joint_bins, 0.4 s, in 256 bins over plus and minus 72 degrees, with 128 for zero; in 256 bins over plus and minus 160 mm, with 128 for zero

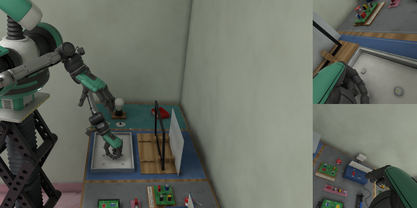R joints 108 72 -86 127 -103 82 -124, 421 -222 472, 0 0 -100, 100 0 0, 96, tips 15 -12 123, 21 106 124, 4 106 125, -13 107 122, -28 104 102. L joints 26 42 -72 98 5 -47 62, 396 107 13, 0 -1 -100, -97 25 -1, 0, tips 17 -37 105, 20 -50 105, 7 -44 72, -10 -41 64, -21 -39 57. Torso joints 421. Base. Camera 779 -1264 1015, -12 89 -43, 98 17 7

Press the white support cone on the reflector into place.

128 128 128 128 128 128 128 255 128 128 128 128 128 128 128 128 128 128 128 128 128 128 128 129 130 129 133 130 125 127 0 128 131 129 128 124 129 128 128 127 128 128 128 128 128 128 128 128 128 128
